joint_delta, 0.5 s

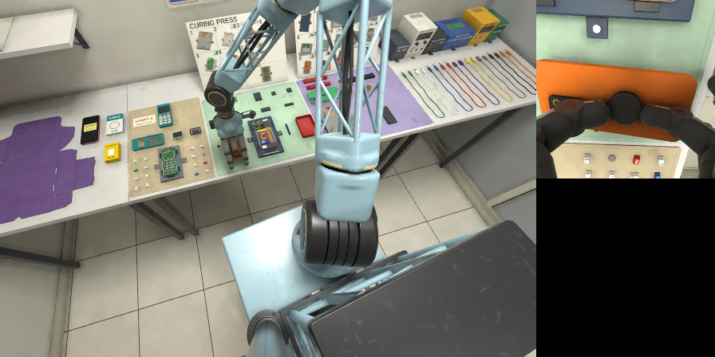R joints 27 42 44 125 -54 35 -115, 570 86 51, 0 -1 -100, -99 13 0, 30, tips 0 -28 158, 30 94 177, 0 25 160, -30 94 176. Torso joints 502. Base. Camera -1 178 832, 42 -18 -89, -39 -92 0

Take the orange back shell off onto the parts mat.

R426532462487466477568485t500506497i500500500m500491497r500500500 B500500500
